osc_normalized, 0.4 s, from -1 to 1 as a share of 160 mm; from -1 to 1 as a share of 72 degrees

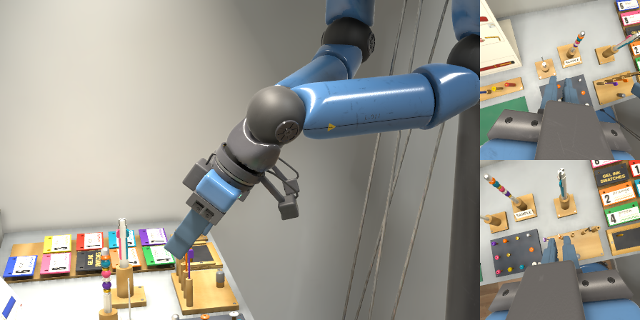R 424 9 137, 57 -6 -82, -11 -99 0, 14. L 491 195 175, 52 -27 -81, -46 -89 0, 14. Base. Camera 648 1139 531, -24 -94 -24, -97 25 0

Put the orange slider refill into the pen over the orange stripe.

[-0.038, 0.003, -0.180, -0.001, 0.001, 0.039, 0.70, 0.000, 0.000, 0.000, 0.000, 0.000, 0.000, 0.70, 0.000, 0.000, 0.000]
